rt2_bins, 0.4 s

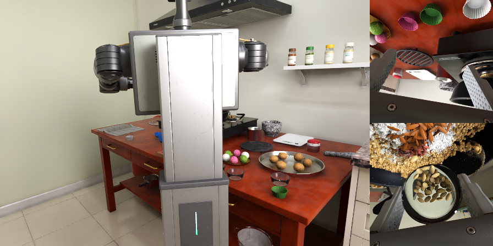R 684 -214 250, 6 66 -75, -100 9 0, 69. L 477 -55 179, -1 -64 -77, 100 -2 0, 92. Base. Camera -813 74 451, 97 -8 -21, -9 -100 -4

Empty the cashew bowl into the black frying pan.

0 128 122 128 188 122 127 104 128 128 128 128 128 128 43 128 128 128
